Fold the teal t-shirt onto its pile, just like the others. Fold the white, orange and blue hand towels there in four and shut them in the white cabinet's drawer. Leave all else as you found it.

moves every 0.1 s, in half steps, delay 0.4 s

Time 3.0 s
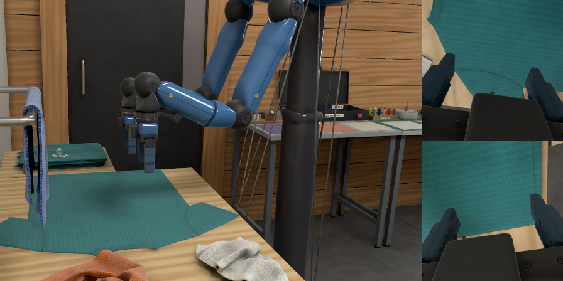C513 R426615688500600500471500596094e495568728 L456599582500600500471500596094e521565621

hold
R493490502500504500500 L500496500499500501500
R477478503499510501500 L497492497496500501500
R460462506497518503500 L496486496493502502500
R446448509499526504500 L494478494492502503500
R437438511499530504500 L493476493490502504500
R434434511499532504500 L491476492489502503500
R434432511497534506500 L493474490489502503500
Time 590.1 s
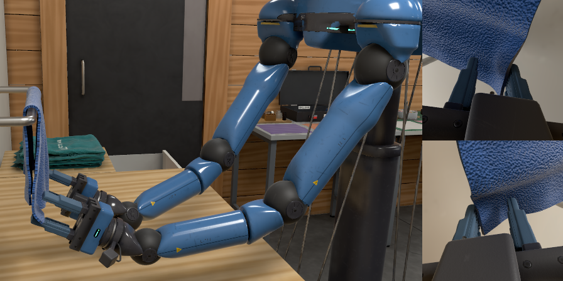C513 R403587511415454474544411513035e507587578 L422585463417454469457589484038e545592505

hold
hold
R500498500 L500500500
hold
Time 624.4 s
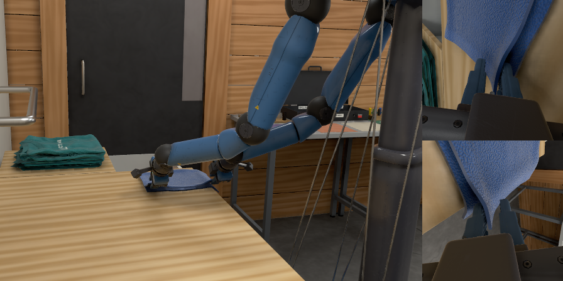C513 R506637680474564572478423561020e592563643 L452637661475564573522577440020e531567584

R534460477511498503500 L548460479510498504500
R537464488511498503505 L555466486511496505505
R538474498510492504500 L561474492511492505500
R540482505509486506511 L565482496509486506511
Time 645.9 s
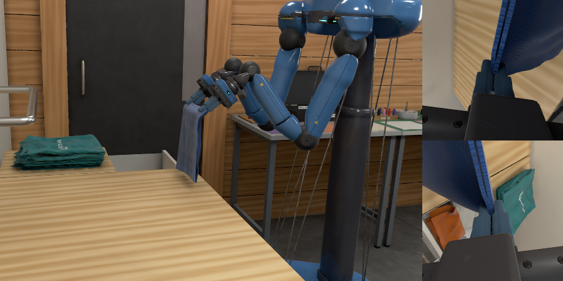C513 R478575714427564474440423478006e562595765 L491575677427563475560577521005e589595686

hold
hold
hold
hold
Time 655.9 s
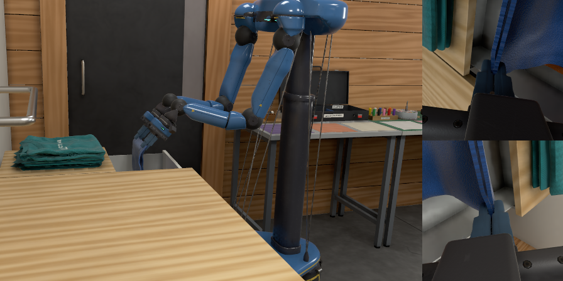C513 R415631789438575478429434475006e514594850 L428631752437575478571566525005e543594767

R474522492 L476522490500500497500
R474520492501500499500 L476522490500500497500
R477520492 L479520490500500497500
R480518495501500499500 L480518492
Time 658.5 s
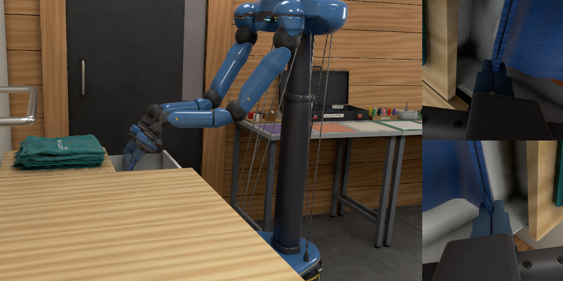C513 R406647786447583482421444473006e502588843 L419647749447583481578556528005e530588765

R533526512504500490500 L534524511504500490500
R533530512503500491500 L531526511504500490500
R531532511503500491500 L530526509503500491500
R528530511503500491500 L530528509503500491500
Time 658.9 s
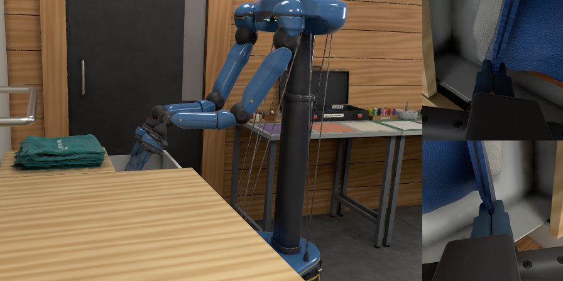C513 R413651789453587484418450471006e505590845 L426650752453587483582550529005e533590766

R526530511504500493500 L527528509501500493500
R524528510503500494500 L524526507501500493500
R518522507501500496500 L520522505
R511518505501500496500 L513516504501500496500
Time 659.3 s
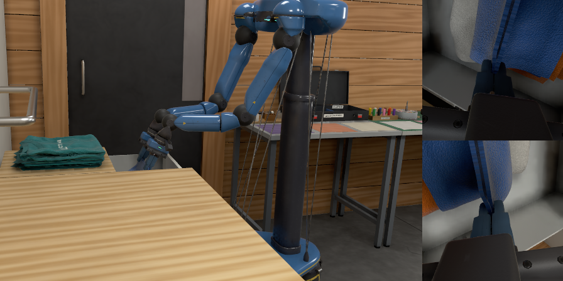C513 R421658791460590486415457470006e509592847 L434657754459590486585543530005e537592767

R506510503 L507508501
R501502501
hold
hold
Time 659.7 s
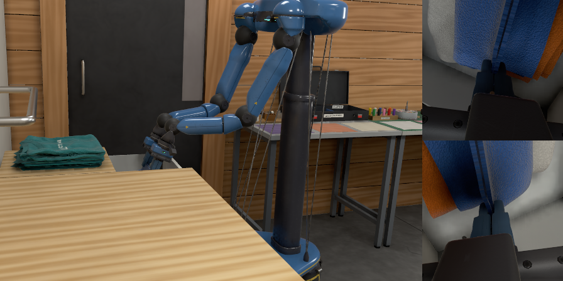C513 R426664793463592487413461469006e510592848 L439662756463592487587539531005e539593767

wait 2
R501502501 L503502500
R503506503 L504506501
R506508503 L504508501
R504508501 L506508500
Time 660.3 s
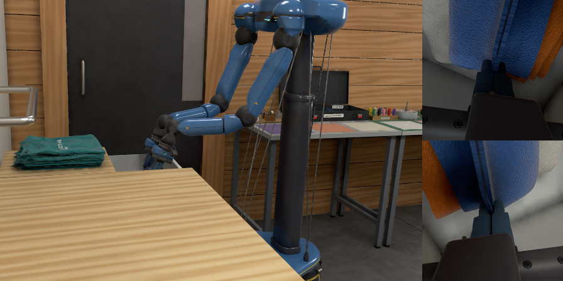C513 R427665793464592487413462469006e510592848 L439663756464592487587538531005e539593767

R503510503501500501500 L507508501
R503510503 L506510503
R506508503 L504508501499498501500
R506508503 L506506500
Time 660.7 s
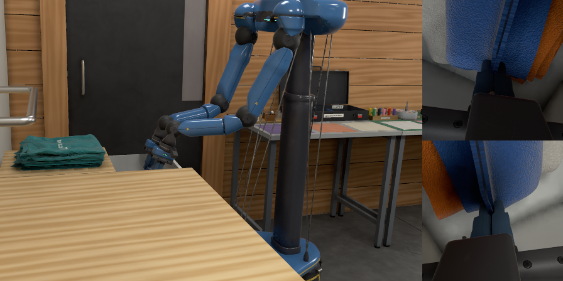C513 R427666794464592487413462469006e511593848 L440664757464592487587538531005e540593767

L504504501500500500500
hold
hold
hold
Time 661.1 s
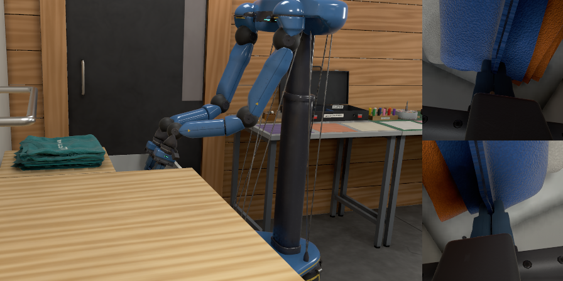C513 R428668794463592487413461469006e511593848 L441666757463592486587539531005e541593767

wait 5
R500502500500500500512 L499502499500500500512
R500506500500500500518 L499504499500500500518
hold
hold
hold
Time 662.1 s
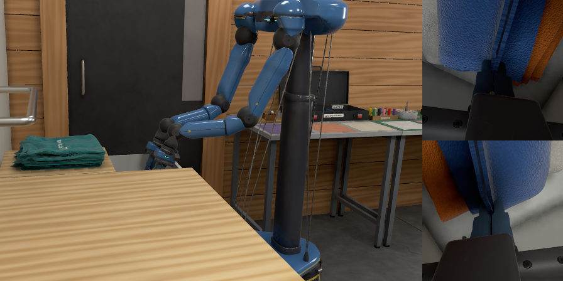C513 R428669794463592487413461469006e511593848 L442667757463592487587539531005e541593767

hold
hold
hold
hold
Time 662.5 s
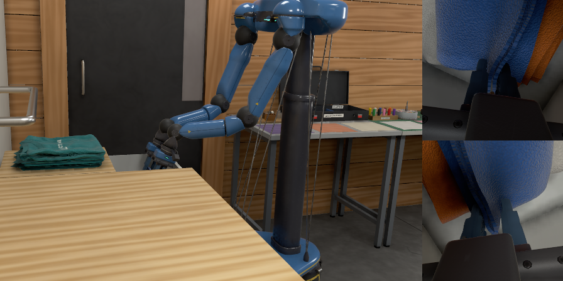C513 R428669794463592487413461469024e511593848 L441667757463592487587539531023e540593767

R501498501 L500498500
hold
R500498500
hold
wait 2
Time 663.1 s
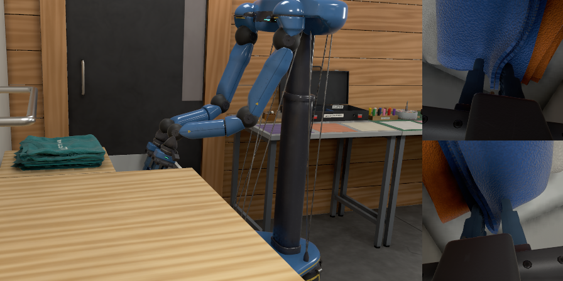C513 R429669794463592487413461469024e511593848 L441667757463592487587539531023e540593767

hold
R504490501 L504490501
R507478504499500501500 L509480503501502501500
R510466504499500504500 L513468504500502503500
R513458504 L516460504
R513454504499500504500 L513458504499500504500
R511456505497500506500 L511458503499500504500
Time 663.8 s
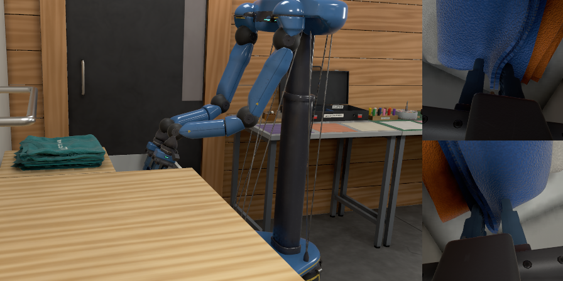C513 R429668794463592487413461469024e513594849 L442666757463592487587539531023e542594767

R510456507499500504500 L511458500499500504500
R509454508499500504500 L511458500497500506500
R509454508497500506500 L513458501497500506500
R511456508497500506500 L513456501497500506500
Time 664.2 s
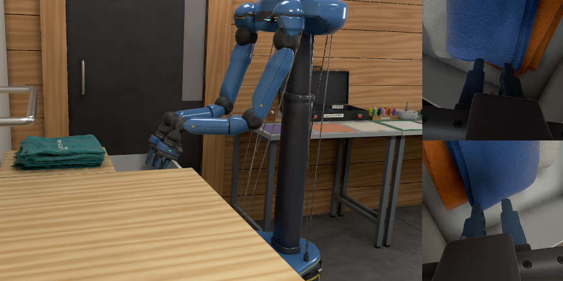C513 R431660795461591486414458470024e517596852 L445658758461591487586541530023e547596768

R510454507499500507500 L511456500499500507500
R510454507499500507500 L513458498499500507500
R509454506497500506500 L511458500497500506500
R507456507497500506500 L513460501499500504500
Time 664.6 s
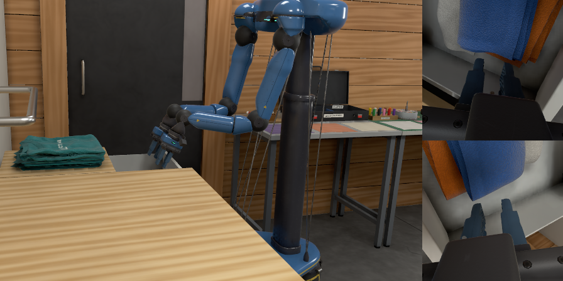C513 R434648797457589484416454471024e523598856 L448647758457589485584546529023e553598768

R507464507499500504500 L508466500499500504500
R506476506500500503500 L506476500
R503488503 L503488500499500501500
hold
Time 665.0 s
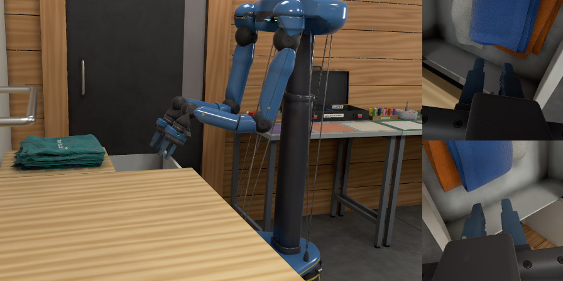C513 R436638799452586483419449471024e526599858 L450638758452586484582550528023e558599768

L500500500
hold
hold
R501498501 B501500500
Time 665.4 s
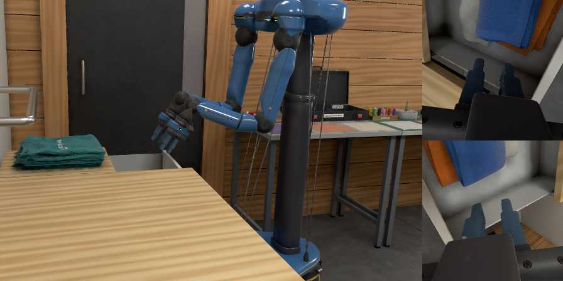C513 R437633800451585483420448471024e527599859 L451633758451585483581552528023e559599768

R504498504 B502501500
R506500508 B504503500
R506502511 B505505500
R507500513 B506506500
R510500515 B507506500
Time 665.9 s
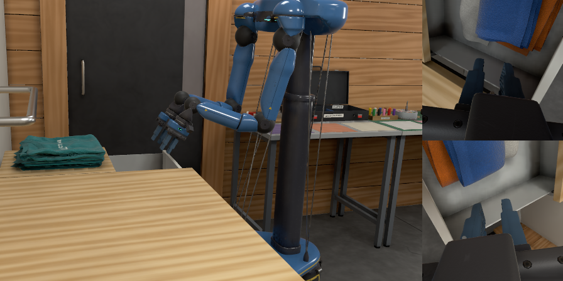C513 R437633800451585483420448471024e527599859 L451633758451585483581552528023e558599768

R512500520 B509507500
R512500522 B510508500
R513500524 B510508500
R516500524 B511509501
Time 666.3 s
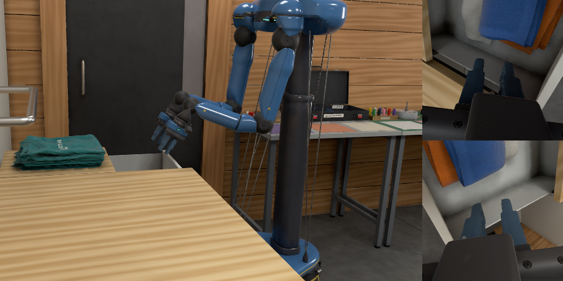C513 R437633800451585483420448471024e528600858 L449634755451585483581552528023e557599765

R517500525 B512510501
R516500527 B512510500
R516500527 B512510500
R517500528 B512510500
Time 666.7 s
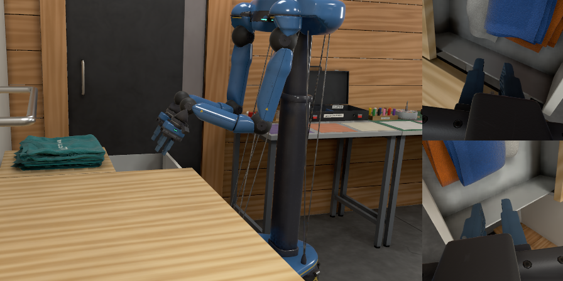C513 R437633800451585483420448471024e528600857 L447634750451585483581552528023e554599761

R516500527 B512510500
R515498525 B511509500
R515500525 B511509501
R515500522 B510508501
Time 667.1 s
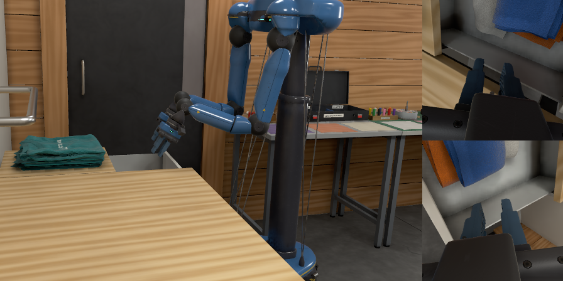C513 R437633799451585482420448471024e530600855 L443634744451585483581552528023e551599755

R513500521 B509508500
R512498520 B508507500
R512500517 B507506500
R509500514 B506505500
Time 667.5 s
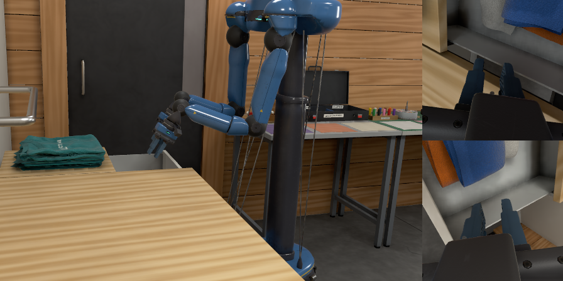C513 R437633799451585483420448471024e532600852 L440634738451585483581552528023e547599748

R506500511 B505504500
R504500510 B504503500
hold
hold
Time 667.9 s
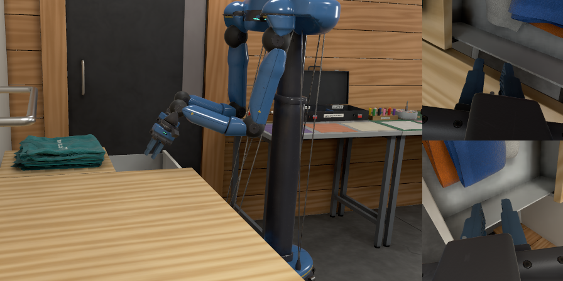C513 R437633799451585483420448471024e533600851 L438634734451585483581552528023e545599745

hold
R513502498500500500504 L508492494
R524506495499500501500 L517486486
R532508492499500504500 L527478478
